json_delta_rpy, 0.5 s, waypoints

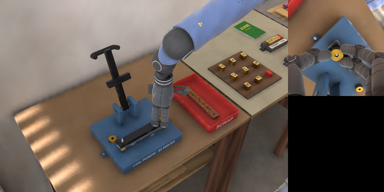R 598 86 884, -1 1 -100, -70 72 1, 16, tips 0 -21 158, 15 18 160, -15 18 160. Camera -11 579 1779, 58 -40 -71, -57 -82 -1

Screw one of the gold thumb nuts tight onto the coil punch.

{"arm": {"position": {"x": -1.0, "y": -0.2, "z": -1.9}, "rotation": {"roll": -0.7, "pitch": -0.1, "yaw": -56.1}, "grip": 0.01, "thumb": {"thumb_x": 0.0, "thumb_y": 13.4, "thumb_z": -7.5}, "index": {"index_x": 0.0, "index_y": -12.6, "index_z": -6.2}, "middle": {"middle_x": 0.0, "middle_y": -10.7, "middle_z": -5.6}}}
